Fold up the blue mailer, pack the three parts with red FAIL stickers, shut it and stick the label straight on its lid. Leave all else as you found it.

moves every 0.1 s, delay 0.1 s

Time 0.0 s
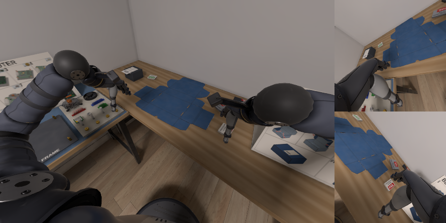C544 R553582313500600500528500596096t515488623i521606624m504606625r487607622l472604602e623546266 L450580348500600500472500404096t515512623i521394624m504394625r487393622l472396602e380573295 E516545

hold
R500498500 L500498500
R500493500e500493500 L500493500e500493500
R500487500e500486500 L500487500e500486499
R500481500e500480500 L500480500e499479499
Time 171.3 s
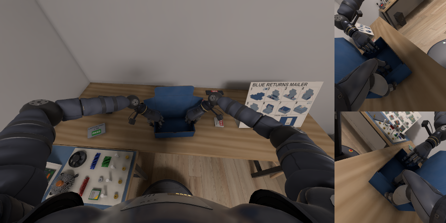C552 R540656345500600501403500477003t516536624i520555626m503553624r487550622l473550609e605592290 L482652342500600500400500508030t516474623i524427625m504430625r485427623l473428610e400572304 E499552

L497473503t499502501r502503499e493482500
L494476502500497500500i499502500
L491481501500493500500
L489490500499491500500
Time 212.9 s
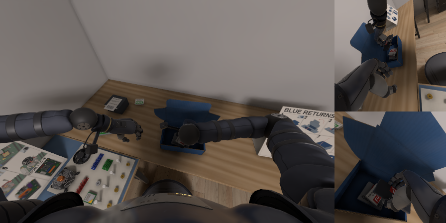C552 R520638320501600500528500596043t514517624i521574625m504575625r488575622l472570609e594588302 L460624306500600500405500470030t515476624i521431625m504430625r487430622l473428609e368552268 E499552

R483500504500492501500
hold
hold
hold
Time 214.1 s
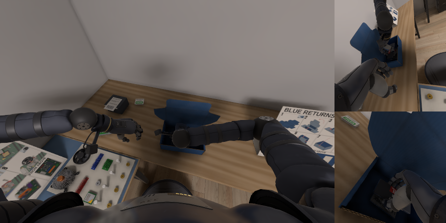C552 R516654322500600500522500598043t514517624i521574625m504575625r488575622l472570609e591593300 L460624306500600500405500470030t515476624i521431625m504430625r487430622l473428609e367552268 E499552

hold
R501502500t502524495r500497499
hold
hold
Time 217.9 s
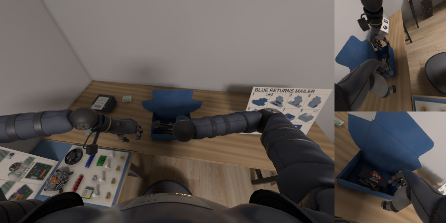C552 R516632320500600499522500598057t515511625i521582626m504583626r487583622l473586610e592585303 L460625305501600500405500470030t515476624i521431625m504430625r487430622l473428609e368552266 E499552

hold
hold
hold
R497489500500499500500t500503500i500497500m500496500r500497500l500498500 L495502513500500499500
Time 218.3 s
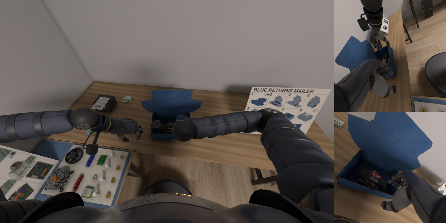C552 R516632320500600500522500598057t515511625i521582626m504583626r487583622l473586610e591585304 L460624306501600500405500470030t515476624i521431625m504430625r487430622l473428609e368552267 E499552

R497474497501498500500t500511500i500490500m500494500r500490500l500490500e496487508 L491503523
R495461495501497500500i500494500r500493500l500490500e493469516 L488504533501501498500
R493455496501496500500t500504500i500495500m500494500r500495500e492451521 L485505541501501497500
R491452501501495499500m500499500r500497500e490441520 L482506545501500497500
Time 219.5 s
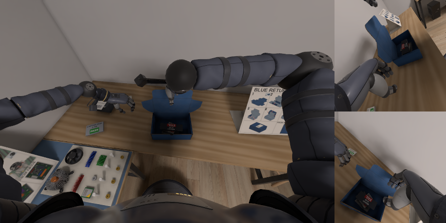C552 R503584339501600507496493600036t515521624i521573625m504572625r487573622l473575610e585541314 L441631357512599503405513473030t515476624i521431625m504430625r487430622l473428609e378562285 E499552

R490501544502494500500 L489503528501500499500e513506515
R493509539502495500500 L494502516e508501510
R495510529502496500500 L498501506501500500500
R497506515 L500499500
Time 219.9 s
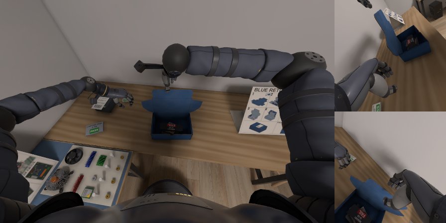C552 R500586355501600509489491599036t515521624i521573625m504572625r487573622l473575610e583543314 L438632365514599503405514473030t515476624i521431625m504430625r487430622l473428609e382563290 E499552

R499502504
hold
hold
hold
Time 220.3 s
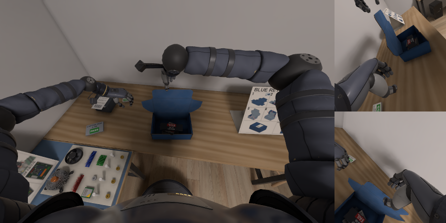C552 R499586357500599510488490599036t515521624i521573625m504572625r487573622l473575610e583544315 L438632365514599504405514473030t515476624i521431625m504430625r487430622l473428609e382563290 E499552

hold
Lt512487500i500486500m499508501r499508501l498510501
Lt513472493i500483501m500515494r500515495l500515498
Lt512464483i500483500m501515493r501515495l502514498
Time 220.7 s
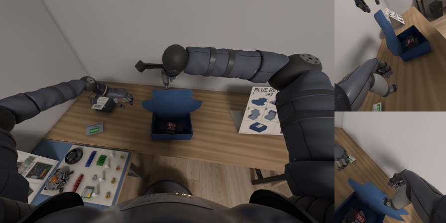C552 R500586357500599510488490599036t515521624i521573625m504572625r487573622l473575610e583544315 L438632365513599504405514473021t524465624i521420626m503438625r486437622l471436610e382563290 E499552

Lt505465479i501483499m501515492r502515494l505513496
Lt503469474i502483498m501514491r502514492l505512495
Lt501477478i502483497m501513491r502513492l505512494
Lt501485484i502483496m501512490r502513491l504511494
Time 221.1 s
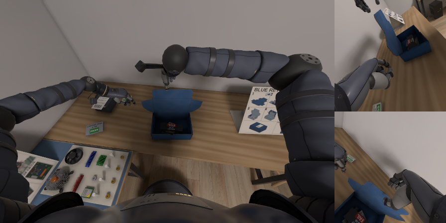C552 R500586357500600510488490599036t515521624i521573625m504572625r487573622l473575610e583544315 L438632365513599504405514473000t530421593i523397623m505458612r489457610l478454602e382563290 E499552

Li502484494m500511489r502511490l504511493
Lt500497498i501484493m500510489r501511489l504510492
Lt500499501i501487493m500509488r501510489l504509491
Lt499501500i501487492m500507488r501509488l505508491
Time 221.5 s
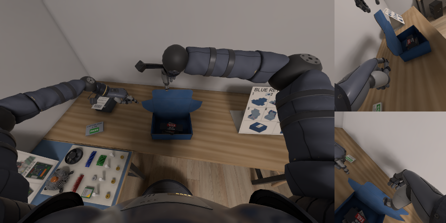C552 R500586357500600510488490599036t515521624i521573625m504572625r487573622l473575610e583544315 L438632365513599504405514473000t531416589i524379616m505469599r491470599l480466594e382563290 E499552

Lt503501498i501489492m500505490r501508488l507504492
R500502500t500504500i500497500m500496500r500496500l500498500 Lt503501498l506503494
R500510501i500496500m500495500r500495500l500497500 Lt501500498i501493494m500500495r500503493l505501495
R500519502t500504500i500496500m500495500r500495500l500497500 Lt497500499i501493493r500501495l505500496
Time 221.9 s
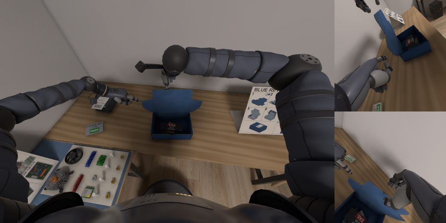C552 R499589357500600510488490599030t515524624i521570625m504568625r487569622l473573610e583545315 L438632365513599504405514473000t532417587i526366607m505474588r492477587l482472586e382563290 E499552

R501522503t500504500i500496500m500495500r500495500l500497500 Li501493493m500499496r500501495l505500496
R501520503i500496500m500495500r500495500l500496500 Li501493493m500499496r500500496l505500496
R500518502t500504500i500496500m500495500r500495500l500495500 Li501494493m500499496r500500496l505500496
R500516501t500504500i500496500m500495500r500495500l500495500 Lm500499496r500500496l505500496
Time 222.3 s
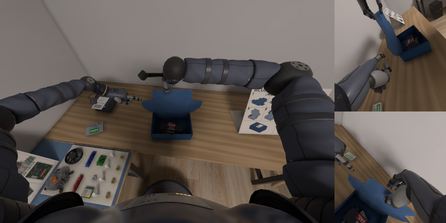C552 R500597358500600510488490599022t515528624i521566625m504563625r487564622l473569610e583550315 L438632365513599504405514473000t530417587i527359599m505473584r492477583l482472583e382563290 E499552

R500510500t500504500i500496500m500495500r500495500l500494500 Lm500499496r499500496l505500496
R500503500t500504500i500496500m500495500r500495500l500494500 Lr499499496l504500496
Rt500504500i500496500m500495500r500495500l500494500 Lm500499497r499499497
Rt500504500i500496500m500495500r500495500l500494500 Lm500499497r499499497l504499496
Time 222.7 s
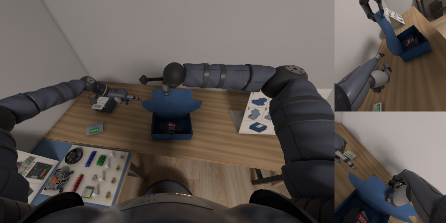C552 R500599358500600510488490599011t516533624i521561625m504557625r487558622l472562610e583552315 L438632365513599504405514473000t530417587i527357596m505471579r492476578l483473580e382563290 E499552

Rt499504500i500496500m500495500r500495500l500494499 Lm500499497r499499497
Rt499504500i500495500m500495500r500495500l500494499 Lm500498497r499499497l503500496
Rt500504500i500495500r500496500l500495500 Lm500498497r500499497l503500496
Rt500505500i500495500 L502501499m500498497r500498497l503500496
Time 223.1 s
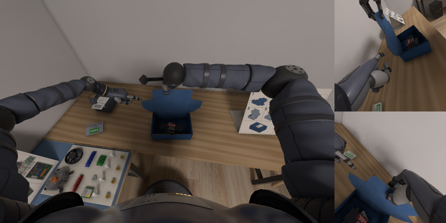C552 R500599358500600510488490599001t515537625i521555625m504552626r487552622l472554609e583552315 L438632365513599504405514473000t530417587i527357596m505469575r492475573l482473576e382563290 E499552

Rt500499500i500495500 L509503498m500498497r500498497l502500496
Rt501510496i500496498m500496498r500496500l500496500 L517505494m500498497r499498498
R500502500499500500500t502520491i499491495m500493496 L517506485m500498497r499498497l502500497
R500504500t504529487i499488494m500492496 L512507475500499500500m500498497l501499497
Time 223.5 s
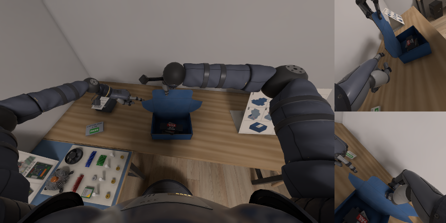C552 R499599358500600510488491599000t515538624i521553625m504551625r487549622l472551610e583552315 L443634362513599504405514473000t530417587i527357596m505467571r492473570l482473573e382563289 E499552

R500503500t503527488i499488494m501492496r501495498 L508506468500496500500m500498497r499498497
L509503465500493500500i500501501m500498497r499498497l501499497e484491480
L514502466500490500500i501503504m500498497l502499497e486487482
Rt503526488 L519502469500487500500i503503505m500498498r499498498l502499497e491483489
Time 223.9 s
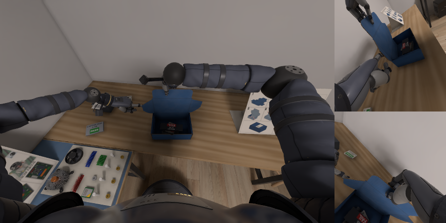C552 R500600358501600509488491599000t515539624i521552624m505551625r487549622l472550609e583552316 L448636347513599505409514461000t530417587i523358598m505464567r491470566l482471569e375560282 E499552

L519502476500487500500i507504505m500498498r500498498l501499497e496483496
L516501483500489500500i509502502m500497498r500498498l501499497
L514501487500491500500i509499498r499498498l501499497
Re500501501 L515501488499492501500i508497496m500498498r499498498l501499497e503492505
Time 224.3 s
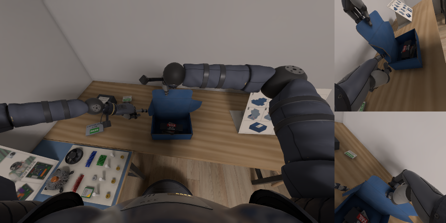C552 R500600358501600509488491599000t515539624i522552624m505551625r487549622l472550609e583552315 L454636340512599507416514447000t530417587i528360601m505461565r491468563l482470567e374553281 E499552

L517500490499492501500i505497496r499498498l501499497
L518500492500491500500i502497496r500498498l501499497
L518500493501490500500i497497495r500498498l501499497
L522500495500488501500i493496494r499497498l501499497
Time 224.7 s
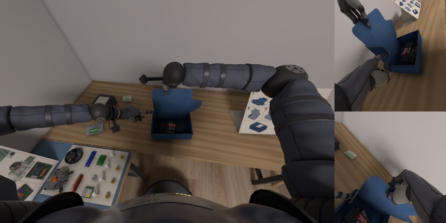C552 R500599358501600509488491599000t515539624i522552624m505551625r487549622l472550609e583552315 L461636336511599508424514436000t530417587i530358598m505460564r491465560l481469563e374558280 E499552

L528499498500485500500i492495493l500499497
Rt502525489r502494497 L530499504501484500500i492497497r499498499l500498498
L526498509501486500500i494501502l500498498
L521498513500488500500i499503504l500498498
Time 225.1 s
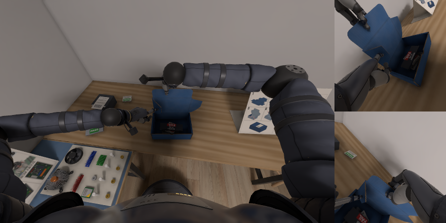C552 R500599358500600509488491599000t515539624i522553624m505551625r488549622l472550609e583552315 L472635336509599511439514422000t530417587i521357596m505460564r490462559l481467560e380569286 E499552

L517498516500490500500i505503505l500498498
L511499512500494500500i508503504l500498498
L504500505i509500500l500498498
L494502492500502500500i509495494l500498498
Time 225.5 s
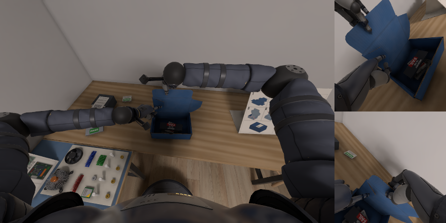C552 R500599359500600510488491599000t516540624i522553625m505551625r488548622l472550609e583552315 L477635340508599512447514416000t530417587i528362603m505460564r490462558l480465558e385572291 E499552

L484503479500506500500l500498498
L476503475500509500500i500495494l500498498
L471502479500512500500i492496495l500498498
L468502483499513500500i492496495
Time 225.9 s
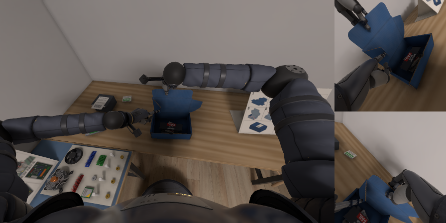C552 R500599358501600509488491599000t516539624i522553624m505551625r488548622l472550609e583552316 L468636332509599511437514424000t530417587i530358598m505460564r490462559l479463555e376569281 E499552

L468502486499512500500i493496495
L478502491500508500500i499496495
L491501497i502497496
Li503498498
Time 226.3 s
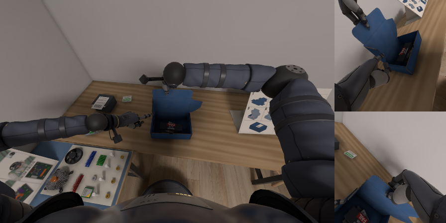C552 R500599358501600509488491599000t516539624i522553624m505551625r488548622l472550609e583552316 L459636328510599510428514432000t530417587i525354594m505460564r490462559l479462555e370563272 E499552

Li502500500
Li500501501
Li500502502
hold
R500500500 Li500502502
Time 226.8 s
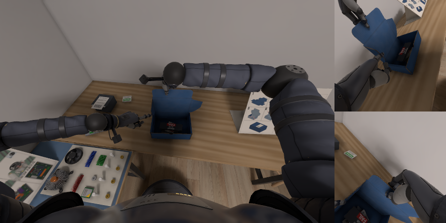C552 R500599358500600509488491599000t516539624i522553624m505551625r488548622l472550609e583552315 L459636328510599510428514432000t530417587i527355595m505460564r490462559l479462555e370563272 E499552

Rr501494496
hold
hold
Rt501518493i499492497m500494497r501496498 L487496499t497519521i497519518m500502520r500504519l502504514
Rt500505498i500498499m500498499r500499500 L477491498t485562538i494557529m499480555r499484554l499491542
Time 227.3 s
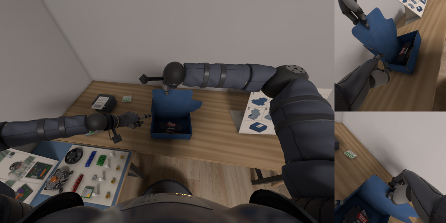C552 R500599358500600509488491599000t516539624i522553625m505550625r488548621l472550609e583552315 L457636327510599510428514432000t529419591i526360600m505462567r490464562l479464557e369562271 E499552

Rt500499500i500501500m500501500r500501500l500501500 L483477501500497500500m499466558r497463560l493461552
R499498499t500498500i500502500m500502500r500502500l500503500 L498464505500495500500
R500488499501501500500t500497500i500503500m500504500r500504500l500504500 L513456509500494500500i499517501
R501475498502501500500t500496500i500505500m500505500r500505500l500505500 L522456511499493501500t499509500i500513500
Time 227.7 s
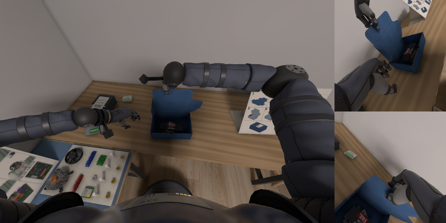C552 R500597358500600510489490599003t516536624i522555625m505553625r488550622l472552609e583551315 L455622329510599510433514427041t515477625i521414625m504429625r487429622l473427609e368557267 E499552

R506467500502500500500t500488500i500513500m500513499r500520501l500517500 L527458512499493501500t500507499i500512500e512486529
R513466505502497500500i500512501m500513500r500517501 L530460513500492500500t500500499i500505500
R526471514501492500500m500512500r500512499l500511500 L534464516500490500500t500497500i500505500
R537480521500487501500r500504499l501507500 L539468517500489501500t500494500i500502500m500502500
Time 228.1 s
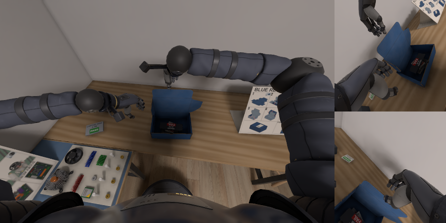C552 R507583362500599512481488597028t515525624i522568626m505568625r488568622l472569610e589545313 L470604336508599510444513418038t515480624i521426625m504428625r487427622l472425609e375552282 E499552

R546494522500484501500i499501500r500502499e545502477 L541471518500489501500t500498500i500503500m499500500
R549506517500482501500i499501500 L541472518500489500500t500493499i500503500m500502500
R548517510500481500500 L540471518500489500500t500501500i500501500m500499500
R546523504500481500500 L539471517500489500500e546480535
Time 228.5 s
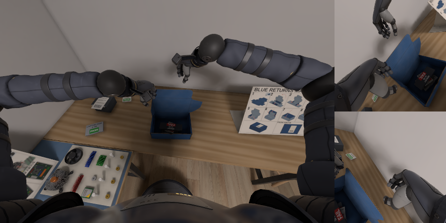C552 R524585368496599511459488591030t516524624i521569626m505570625r488570621l473572610e607549302 L484593343505599511456512411031t515475624i521429625m504429625r487427622l472425609e391546300 E499552

R546527502500482501500 L539472518500489501500e548478531
R547528502501482501500 L540475518500488501500e550480527
R547528502501482500500 L544486519500488500500e554488525
R547528502500482500500 L544498520501488500500e557496522
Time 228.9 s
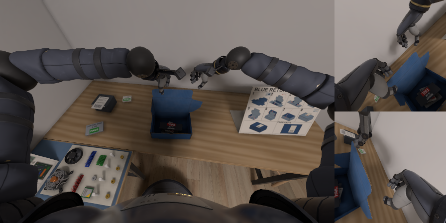C552 R546598369492599510435487575030t516524624i521569626m505570625r488570621l473572610e620555289 L504583352502599511474512404035t515478624i521428625m504428625r487427622l472425609e413538312 E499552

R545529501500482500500 L537507517501489500500e549500516
R542532499500482500500 L528509513500492500500
R537535493500484500500 L515506507500496500500
R532539488500486500500
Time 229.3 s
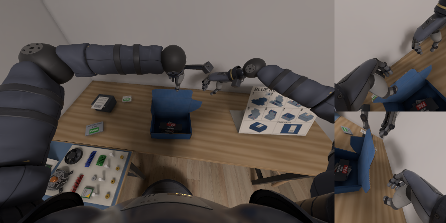C552 R562611367489599508420487559030t516524624i521569626m505570625r488570621l473572610e625562282 L514586356501599511484511402035t515478624i521428625m504428625r487427622l472425609e429539316 E499552

R528541485501488500500
R526541484501489500500
R522536486500490500500
R518528489500493500500
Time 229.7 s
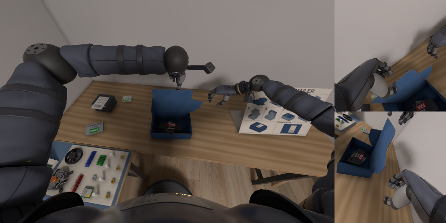C552 R574629361487599506411486544030t516524624i521569626m505570625r488570621l473572610e627569277 L514586356501599512484512402035t515478624i521428625m504428625r487427622l472425609e429539317 E499552

R509516494500496500500e501501497
R503505498e500498501
hold
hold
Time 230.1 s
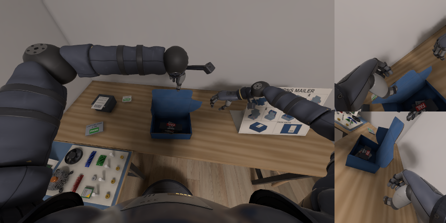C552 R576631360487599506410486542030t516524624i521569626m505570625r488570621l473572610e627569276 L514586356501599512484512402035t515478624i521428625m504428625r487427622l472425609e429539317 E499552

Rt507506501i500507500m499493500r500493500l500492500
Rt511514499i500512501m500489496r499489497l500489499
Rt512526491i500512501m500489496r499489496l500489499
Rt507527489i500512500m501489495r500489496l501490498 L500500500
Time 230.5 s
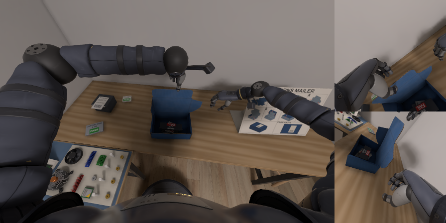C552 R576632360487599506410486542017t525537623i521580626m504560622r487560619l473562609e627569276 L514586356501599512484512402035t515478624i521428625m504428625r487427622l472425609e429539317 E499552

Rt504526486i501512499m501490494r501490495l502491497
Rt502523483i502512499m500490494r502490495l503491497
Rt501520483i502512499m500490494r502490494l504491496
Rt501517485i501512498m500491493r501491494l504492496
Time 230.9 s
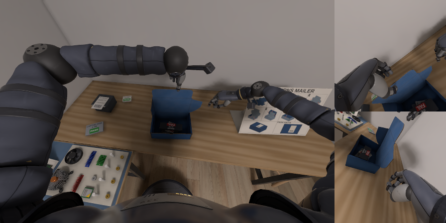C552 R576631360487599506410486542000t529568603i522594626m505548615r489548613l476551605e627569276 L515586356501599512484512402035t515478624i521428625m504428625r487427622l472425609e429539317 E499552

Rt501512489i501512497m500491493r501491494l503492496
Rt501510492i501512496m500492492r501492493l503492495
Rt500506496i501512496m500492492r501492493l503492495
Rt500503500i501511496m500493492r501492492l503493494
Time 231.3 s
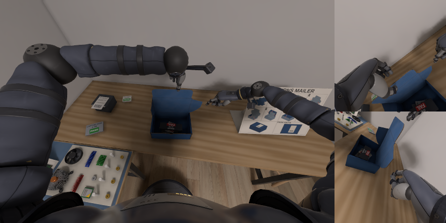C552 R576631360487599506410486542000t530582592i524609621m505537606r490537605l479540599e627569276 L515586356501599512484512402035t515478624i521428625m504428625r487427622l472425609e429539317 E499552

Ri501511495m500493492r501493492l504494494 L500501500t500496500i500504500m500504500r500505500l500504500
Rt500500499i501511494m500494491r501493492l507495493 L499510501500499500500i500505500m500505500r500506500l500505500
Rt503500494i501511494m501494491r501494492l508496493 L499519502t500496500i500505500m500505500l500505500
Rt503499497i501510493m501496492r501494491l507497494 L499522503t500496500i500505500m500505500r500506500l500505500
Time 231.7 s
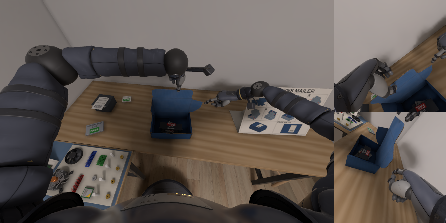C552 R576631360487599506410486542000t531583591i525623615m505528595r491529595l481532592e627569276 L514590357501599512485512402027t515475624i521432625m504432625r487432622l472429609e429541317 E499552

Rt500499498i501509494m500498494r501495491l506498495 L500520503i500505500m500505500r500506500l500505500
Rt497500499i501507495m500499495r500496492l506499496 L500518502t500497500i500505500m500505500r500506500l500505500
Ri501507494m500500496r500497493l506500496 L500516502t500496500i500505500m500505500r500506500l500505500
Rm500500496r500499494 L500510501i500505500m500505500r500506500l500505500
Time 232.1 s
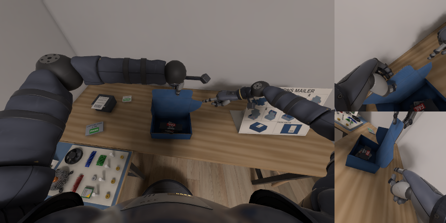C552 R576631360487599506410486542000t530583588i526634608m506526587r492524585l483529587e627569276 L514599358501599512485512402016t515470624i521439625m504439625r487440622l472436609e429546318 E499552

Rt500500499i500504496m500501497r500499495l505500496 L500503500500499500500t500496500i500505500m500505500r500506500l500505500
Rt500500499m500501497r500500495l505500496 Lt499496500i500505500m500505500r500506500l500506500
Rm500501497r499500496 Lt499496500i500506500m500505500r500506500l500506500
Ri500504496m500501496r499500496l505500496 Lt500496500i500506500m500505500l501506500
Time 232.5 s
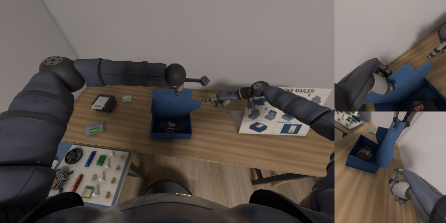C552 R576631360487599506410486542000t530583587i526635606m506527583r493524581l483528584e627569276 L514599358501599512485512402007t515466624i521444626m504444625r487447622l472442609e430547318 E499552

R498501500r499500496 Lt500495500i500505500m500505500l501505500
R489503499500499500500i501504496m500501497r500501496l505501496 Lt500495500
R481505495i501504496m500501497r500501496 Lt500499500m500501500r500502500l500503500
R482507484i501504496m500501497l504501496 L499502500t501490496i499508497m500502498r500504500l500504500
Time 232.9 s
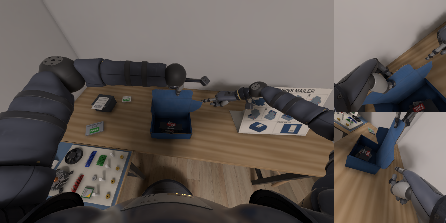C552 R572633359487599506410486541000t530583587i526639603m506529579r493525576l483528581e626570277 L514599358501599512485512402001t515464625i521447626m504449626r487449622l473447609e430547318 E499552

R487507473i500504496m500502497r499501497l504500496 L499504501t502480491i499513494m500505496
R488506465500501500500i500503496m500502497r499501497l504500496 L500504500t503473487i499516492m500507496
R484505464500503500500i501503496m500502497r499501497l504500496 Lt503474488i499515493m500505497r501505497
R478504467500508499500i503503496m500502497r499501497l504500496 Li500516493m501505498
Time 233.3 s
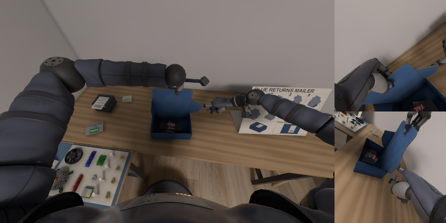C552 R566635346487599507411486544000t530583587i523641600m506531575r492526573l483528578e631568269 L514600358501599512485512402000t514461623i517449625m503450624r487452623l473451609e430547318 E499552

R474503472500513499500i507503496m500502497r499501497l503500496
R472502477500516500500i509503496m500502497r499502497
R471501482499516500500i509503496m500502497l503501496 Lr502505498
R469500487499516500500i509503496m500502497r499502498l502501497e496513503
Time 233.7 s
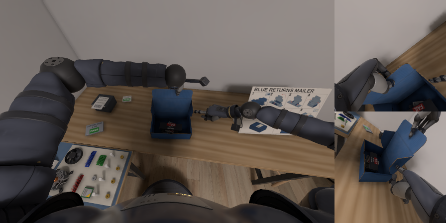C552 R555636336490599508423487562000t530583587i528643598m506533571r492528569l483528575e633566265 L514600358501599512485512402000t514461623i517449625m504450624r487452622l473451609e430547318 E499552

R466499493500517500500m500502497r499502498l502501497e492525506
R466498500501517500500i503503496m500502498r499502498l502500496
R469498507501516500500i497503496m500502498r499502498l502500496
R474497514501514500500i492504495m500502497r499502498
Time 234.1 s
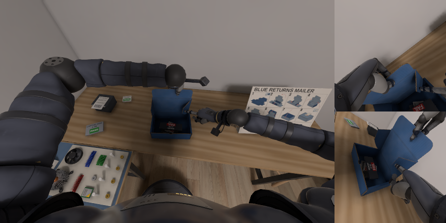C552 R540636335492599511442486580000t530583587i531645596m506536568r491531565l482528571e628577269 L514600358501599512485512402000t514461623i517449625m504450624r487452622l473451609e430547318 E499552

R479497519501512499500i492504495m500502497r499502498l501501497
R487497516500508499500i492504495m500502498r500502498l501501497 Lt503475489i503517492
Ri492503495m500503498r500502498l501501497
R505500496501499500500i495503495r500502498l501501497
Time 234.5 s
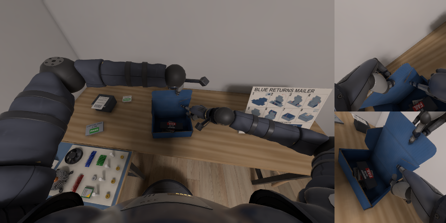C552 R536635339493599511449487585000t530583587i523645595m505540564r491533562l482529567e623583275 L514600358501599512485512402000t515461623i518448625m504450624r488454622l473451609e430547317 E499552

R514501482501495500500i498503495r499502498l501501497
R522503475500492500500i504501499r499502498l501501497
R527503477500489500500i508497504r499502498l501501497
R531503481499488500500i508493508r500503498
